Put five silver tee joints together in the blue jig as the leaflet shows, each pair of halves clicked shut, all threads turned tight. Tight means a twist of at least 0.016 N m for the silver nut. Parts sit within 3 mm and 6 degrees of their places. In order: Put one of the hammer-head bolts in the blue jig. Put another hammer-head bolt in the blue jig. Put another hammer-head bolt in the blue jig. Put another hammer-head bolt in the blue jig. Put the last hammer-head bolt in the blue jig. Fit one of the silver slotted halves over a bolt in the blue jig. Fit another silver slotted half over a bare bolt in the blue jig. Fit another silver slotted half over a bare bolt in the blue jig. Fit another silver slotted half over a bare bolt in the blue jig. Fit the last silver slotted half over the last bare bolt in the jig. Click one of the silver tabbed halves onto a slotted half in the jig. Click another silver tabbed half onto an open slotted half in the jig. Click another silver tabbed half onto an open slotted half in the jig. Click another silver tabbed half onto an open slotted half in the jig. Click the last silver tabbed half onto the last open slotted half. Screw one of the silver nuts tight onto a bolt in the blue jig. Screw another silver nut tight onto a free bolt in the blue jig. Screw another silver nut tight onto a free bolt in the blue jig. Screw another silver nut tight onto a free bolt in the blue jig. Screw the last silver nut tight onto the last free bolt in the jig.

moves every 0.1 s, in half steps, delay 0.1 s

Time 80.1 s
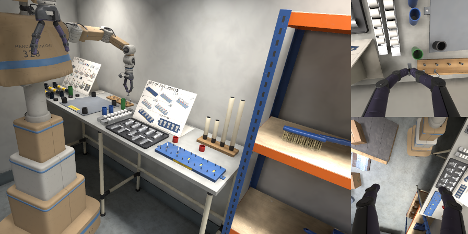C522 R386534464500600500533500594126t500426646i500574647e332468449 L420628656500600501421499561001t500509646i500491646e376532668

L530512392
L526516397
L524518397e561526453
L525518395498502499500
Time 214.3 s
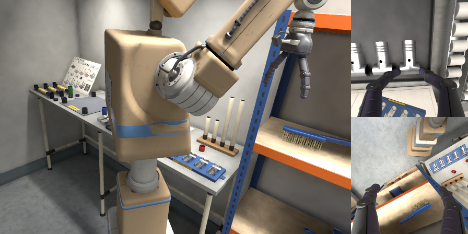C522 R583533412500600500465500594126t500426646i500574647e552468366 L438658601500600500419500559036t500527645i500474646e445544561

Li500507498
L499494498t500496500i500507499
Lt500495499i500508498
Lt500494498i500509497
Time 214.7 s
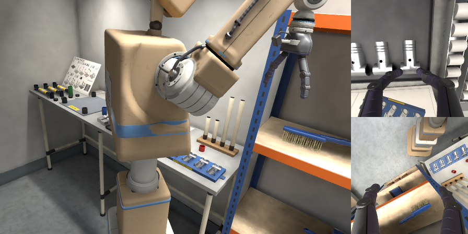C522 R583533412500600500465500594126t500426646i500574647e552468366 L438657601500600500419500559029t500523645i500478646e445543561

Lt500493498i500511497
Lt500492497i500512496
Lt500491497i500513496
L499488498t500490497i500514495
L499476496t500489497i500516495
L501460496
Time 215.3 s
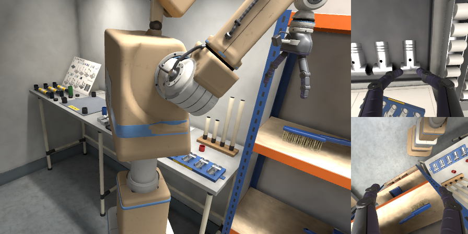C522 R583533412500600500465500594126t500426646i500574647e552468366 L438656601500600500419500559028t500523645i500478646e444541561

L501442496t500487496i500518494
L513430485t500487495i500519492
Re500500508 L533426463t500486495i500521492e450448486
L554440447498502499500
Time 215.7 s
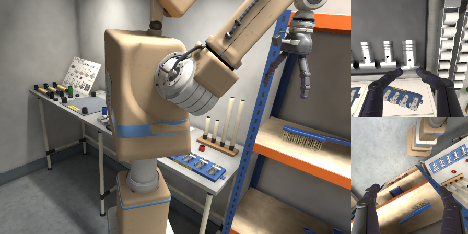C522 R583533412500600500465500594126t500426646i500574647e552468366 L440644599500600501419500559028t500523646i500478646e433530559

L568466436
L576488428498502499500
L575500425498502499500
L575502423
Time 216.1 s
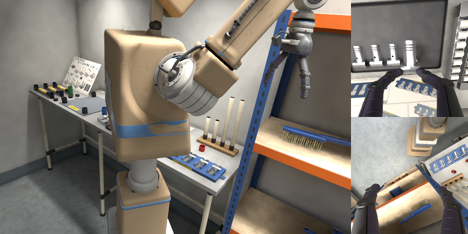C522 R583534412500600500465500594126t500426646i500574647e552469366 L455638585500600501420499560028t500523646i500478646e431527558

L573500423
L570498420
L571494418500498500500
L569494417
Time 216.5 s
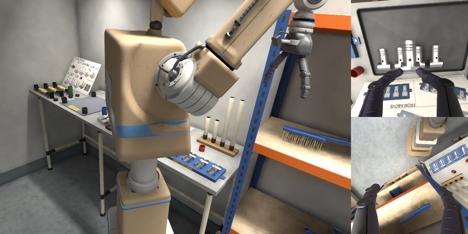C522 R583533412500600500465500594126t500426646i500574647e552468366 L471639569500600500420500560028t500523646i500478646e435529560

L569496417498498499500
L569498417
L569498417
L569496417500500500500
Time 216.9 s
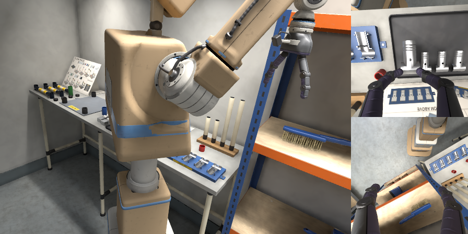C522 R583533412500600500465500594126t500426646i500574647e552468366 L486639551500600500419500559028t500523646i500478646e447536563

L567492417e592534507
L568492419e601530501
L566494427
L550508441
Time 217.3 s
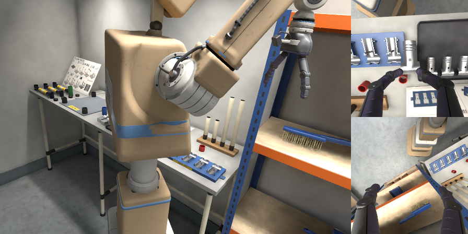C522 R583533412500600500465500594126t500426646i500574647e552469366 L501638534500600500419500559028t500523646i500478646e467543563

L529528462
L511536484
L502528494
L499514498
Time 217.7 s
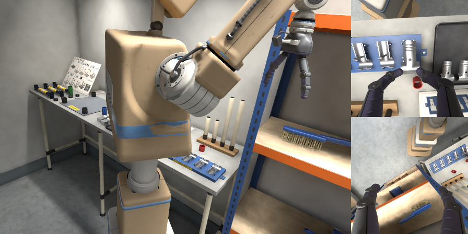C522 R583533412500600500465500594126t500426646i500574647e552468366 L507644528500600500419500559028t500523646i500478646e474548561

hold
L499498498
hold
hold
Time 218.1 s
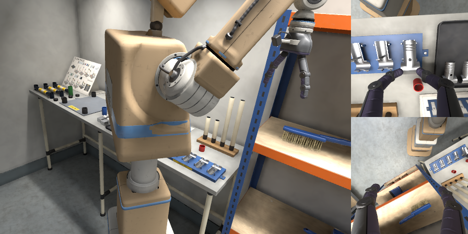C522 R583533412500600500465500594126t500426646i500574647e552468366 L507646528500600500419500559028t500523646i500478646e474549560

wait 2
L499498496
L500500494
L502502494
L499502496
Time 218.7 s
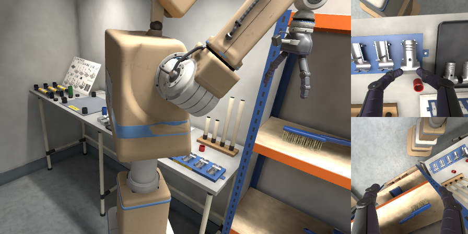C522 R583533412500600500465500594126t500426646i500574647e552468366 L507646527500600500419500559028t500523646i500478646e475549560

L499502498
L499502498
L499502498
hold
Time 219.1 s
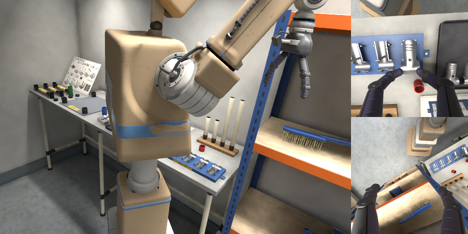C522 R583533412500600500465500594126t500426646i500574647e552468366 L507647527500600500419500559028t500523646i500478646e475550560

L499500498
hold
L499500498
hold
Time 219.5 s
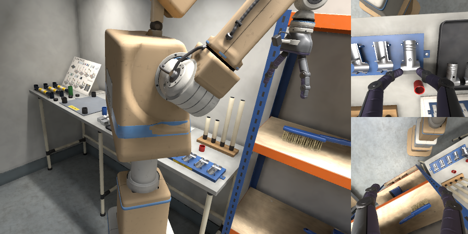C522 R583533412500600500465500594126t500426646i500574647e552468366 L507648527500600500419500559028t500523646i500478646e475550560

L499502498
L499504498
L499504498
L499504498
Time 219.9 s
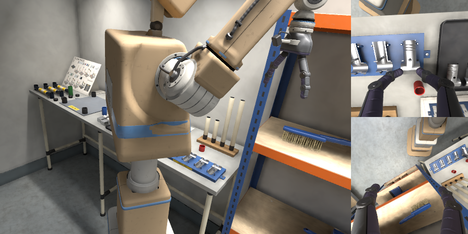C522 R583533412500600500465500594126t500426646i500574647e552468366 L507649527500600500419500559028t500523646i500478646e475551560

L499506498
L499496498
hold
hold
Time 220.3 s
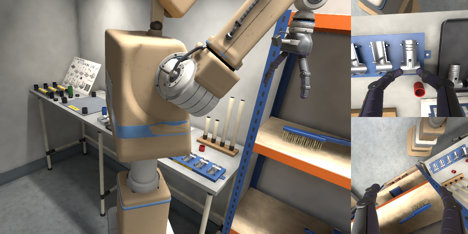C522 R583533412500600500465500594126t500426646i500574647e552468366 L507650527500600500419500559028t500523646i500478646e475551560

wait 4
L499498496
L499500496
L499500498
L499500498
